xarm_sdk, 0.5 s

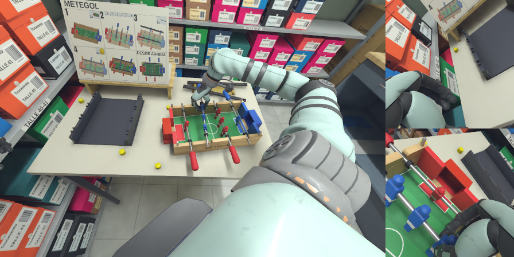R 401 -386 104, -15 -22 -96, 46 85 -27, 7, tips 13 28 104, 17 49 105, 0 47 104. L 528 201 172, 0 0 -100, -94 35 0, 36, tips 13 -15 104, 18 -64 106, 3 -64 106. Base. Head -40 49. Camera 111 -51 552, 42 -42 -80, -64 -77 7
right.set_servo_cartesian([401.5, -386.0, 104.1, -164.5, -1.7, 150.9])
right.set_gripper_position(75)
right.move_thumb(13.1, 28.2, 103.9)
right.move_index(17.2, 48.7, 104.7)
right.move_middle(0.4, 47.1, 103.9)
left.set_servo_cartesian([528.2, 201.1, 171.9, 179.8, 0.2, -110.3])
left.set_gripper_position(381)
left.move_thumb(12.5, -15.1, 104.2)
left.move_index(17.9, -63.8, 105.5)
left.move_middle(3.0, -63.7, 105.6)
base.move(0.0, 0.0, 0.0)
head.move(-39.8, 48.7)

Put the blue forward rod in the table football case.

right.set_servo_cartesian([400.4, -384.8, 98.7, -165.9, -5.3, 157.9])
right.set_gripper_position(0)
right.move_thumb(13.0, 62.2, 84.9)
right.move_index(16.3, 25.1, 91.0)
right.move_middle(3.8, 34.3, 96.4)
left.set_gripper_position(383)
left.move_thumb(12.7, -14.8, 104.2)
left.move_index(17.9, -63.9, 105.5)
left.move_middle(3.1, -63.8, 105.5)
base.move(0.0, 0.1, 0.0)
